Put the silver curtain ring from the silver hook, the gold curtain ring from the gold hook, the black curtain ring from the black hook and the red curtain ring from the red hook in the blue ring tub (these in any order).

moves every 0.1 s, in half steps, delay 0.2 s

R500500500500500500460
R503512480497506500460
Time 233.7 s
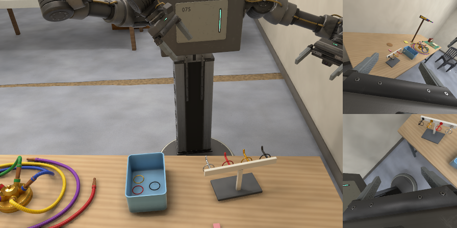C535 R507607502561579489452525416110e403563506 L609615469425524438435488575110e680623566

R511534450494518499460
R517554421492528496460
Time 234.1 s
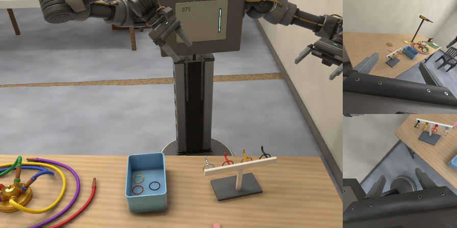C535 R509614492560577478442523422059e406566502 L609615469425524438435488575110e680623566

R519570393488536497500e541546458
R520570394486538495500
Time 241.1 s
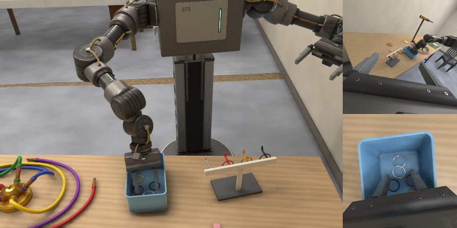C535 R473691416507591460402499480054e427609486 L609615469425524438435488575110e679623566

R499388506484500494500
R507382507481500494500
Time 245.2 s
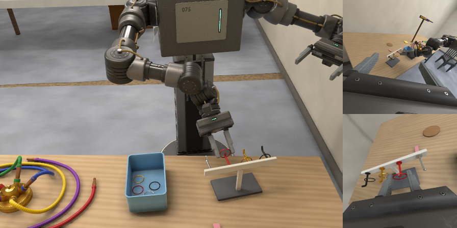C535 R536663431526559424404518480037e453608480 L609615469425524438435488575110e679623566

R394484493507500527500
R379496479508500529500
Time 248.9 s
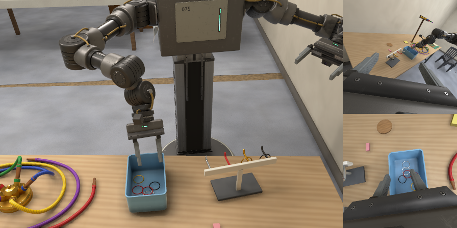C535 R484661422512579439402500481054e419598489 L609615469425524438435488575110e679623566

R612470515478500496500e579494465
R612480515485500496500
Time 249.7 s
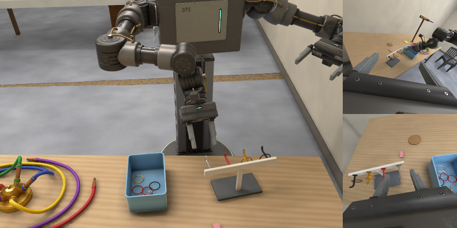C535 R528655428516566427402502481054e454597479 L609615469425524438435488575110e680623566

R609498518491500477500
R592496515492500479500
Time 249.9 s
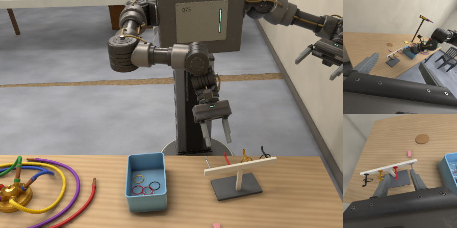C535 R539655430520564425402508481054e462599479 L609615469425524438435488575110e680623566

R569496510496500484500
R539498506497500490500
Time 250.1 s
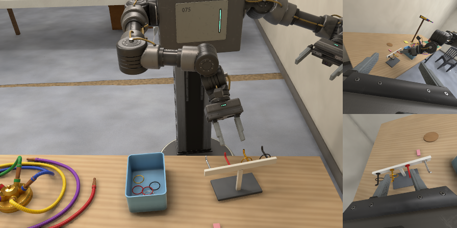C535 R546654431523561424403513481054e468601479 L609615469425524438435488575110e680623566

R518500504
hold
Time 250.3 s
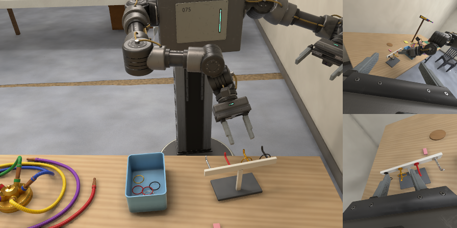C535 R551654431525559424403517481054e471602479 L609615469425524438435488575110e680623566

hold
hold
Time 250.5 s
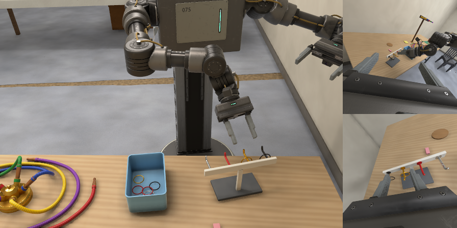C535 R552654432526559423403517481054e471602479 L609615469425524438435488575110e680623566

R502526486
R506550474e500516500
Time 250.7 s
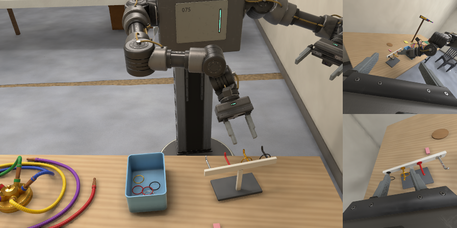C535 R552654431526559423403517481054e471602479 L609615469425524438435488575110e680623566

R507564468
R506560471499500498500
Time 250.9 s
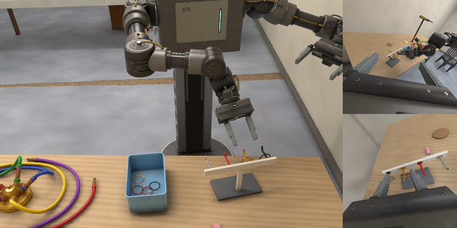C535 R552659429526559423403517481054e471604479 L609615469425524438435488575110e680623566

R504554475
R504546478
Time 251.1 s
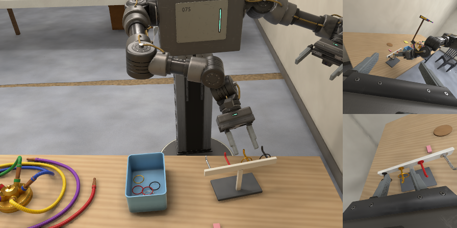C535 R553665426525559423403517481054e472606480 L609615469425524438435488575110e680623566

R502530486
hold
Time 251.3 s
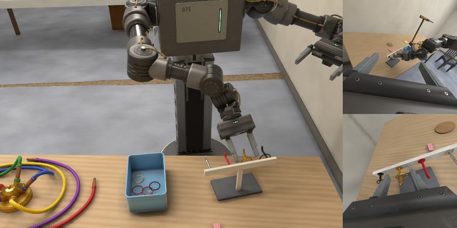C535 R553670423526558423403518481054e472608480 L609615469425524438435488575110e679623566

hold
R500498500500500500473
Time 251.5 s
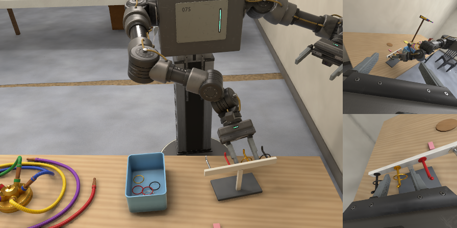C535 R554671423526558423403518481054e473609480 L609615469425524438435488575110e679623566

hold
hold
hold
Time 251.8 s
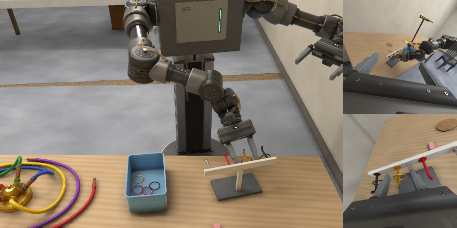C535 R554671423526558423403518481049e473609480 L609615469425524438435488575110e679623566

hold
R498500501
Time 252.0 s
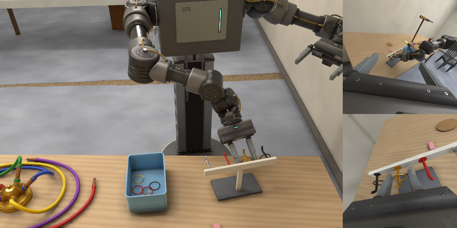C535 R554671423526558423403518481037e473609480 L609615469425524438435488575110e679623566

hold
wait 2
R496484522
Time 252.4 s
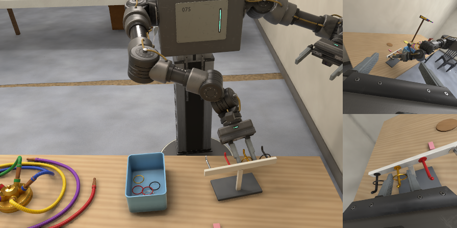C535 R553671423526558423403518481037e473609480 L609615469425524438435488575110e679623566

R492466543
R488452558
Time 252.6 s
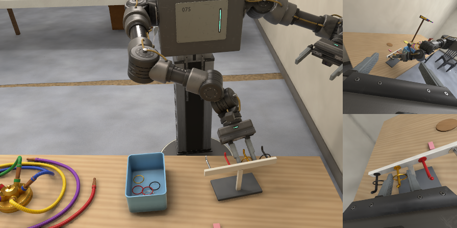C535 R553669425526558423403518481037e472609480 L609615469425524438435488575110e679623566

R483452559
R465456547502500506500
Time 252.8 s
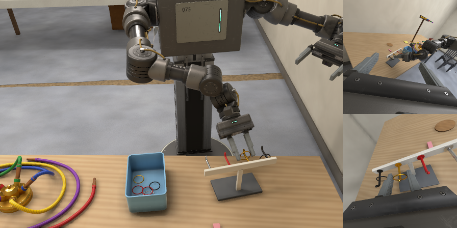C535 R552666430526558423404518481037e470608480 L609615469425524438435488575110e679623566

R442464532504500512500
R415478509507500520500e466456495
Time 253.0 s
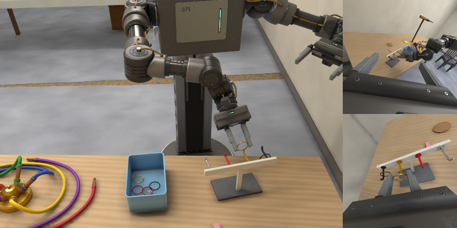C535 R550662435526559423403517480037e469608480 L609615469425524438435488575110e679623566

R394492490508500524500e453426492
R383500478508500524500e437424494
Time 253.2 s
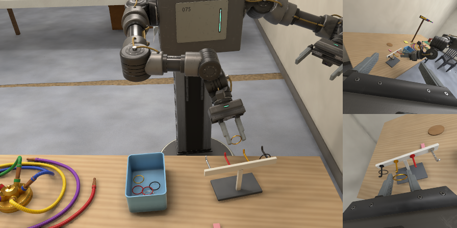C535 R542659437523561424403512480037e465605479 L609615469425524439435488575110e679623566

R380502478510500520500e420448501
R383506478509500513500
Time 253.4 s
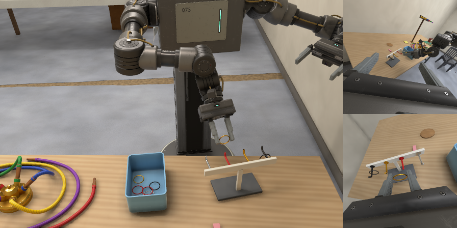C535 R531659435518565426402504480037e459597479 L609615469425524439435488575110e680624566

R383510478509502506500
R386512479
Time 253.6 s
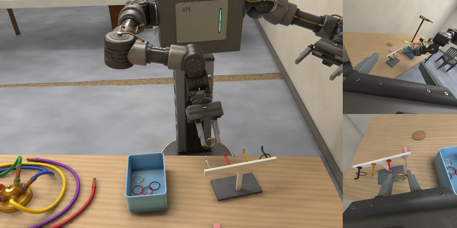C535 R520659433514568428402500480037e450594479 L609615469425524438435488575110e679623566

R388512477507500500500e382516528
R389516479514498502500e393512533
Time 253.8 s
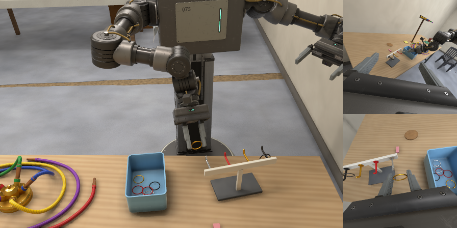C535 R509660430513570429402500481037e439595481 L609615469425524438435488575110e679623566

R387518480522500504500
R390520481528500505500
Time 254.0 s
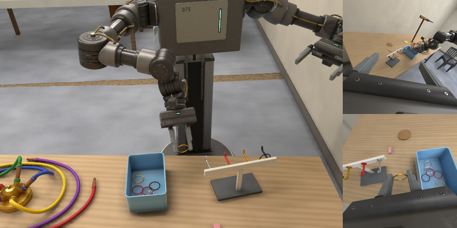C535 R498662428513572432402500481037e428597485 L609615469425524438435488575110e680624566

R394522483532500507500
R413520486529500506500
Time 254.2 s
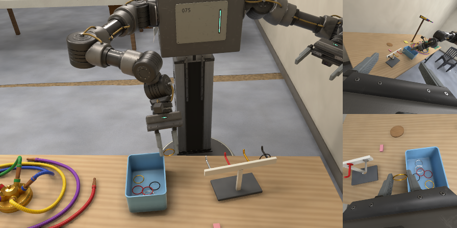C535 R487664426512578439402500481037e421596488 L609615469425524439435488575110e680624566

R436516490521500505500
R464508494511500502500
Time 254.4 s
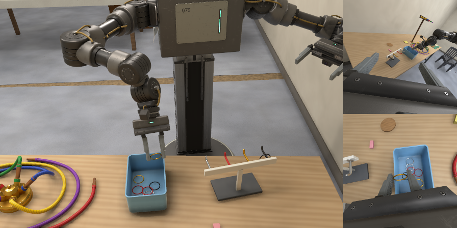C535 R476667425510585449402500481037e417596490 L609615469425524438435488575110e680624566

R480504497
R494500499501502502500
